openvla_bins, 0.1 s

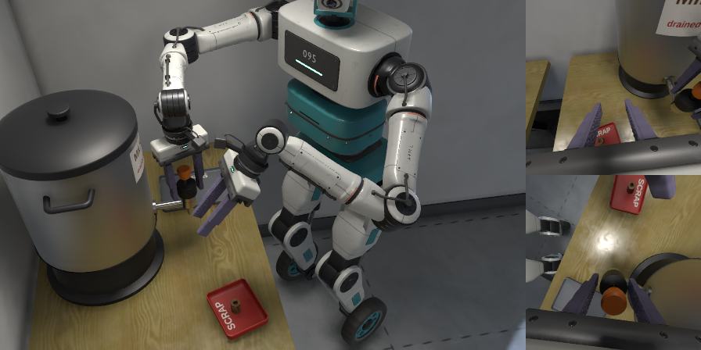R -193 36 1308, 1 75 66, -84 37 -40, 61. L -136 103 1144, -60 70 38, -27 -63 73, 48. Base. Camera 1837, -1 -75 -66

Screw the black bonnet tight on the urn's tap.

128 128 128 128 128 128 45 128 128 128 128 128 128 95 128 128 128
